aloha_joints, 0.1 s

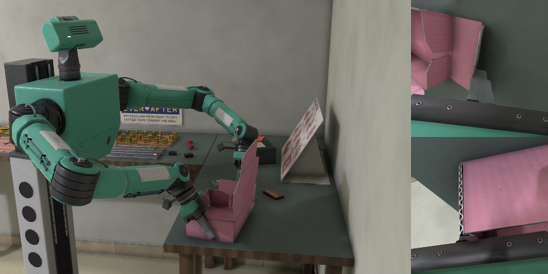R joints 82 37 -104 112 -140 69 -93, 618 -128 23, 58 2 -82, -3 100 0, 10. L joints 75 53 -89 96 -72 56 -144, 602 202 41, 4 -57 -82, -3 82 -57, 0. Torso joints 586. Base. Camera 1064 -1330 714, -34 89 -29, 93 36 -1
[1.315, 0.928, -1.561, 1.681, -1.261, 0.974, -2.521, 0.00, 1.434, 0.646, -1.822, 1.947, -2.447, 1.208, -1.617, 0.09, 0.586, 0.000, 0.000, 0.000]

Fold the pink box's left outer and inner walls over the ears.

[1.314, 0.921, -1.559, 1.680, -1.253, 0.972, -2.523, 0.00, 1.416, 0.638, -1.832, 1.938, -2.495, 1.202, -1.593, 0.08, 0.585, 0.000, 0.000, 0.000]
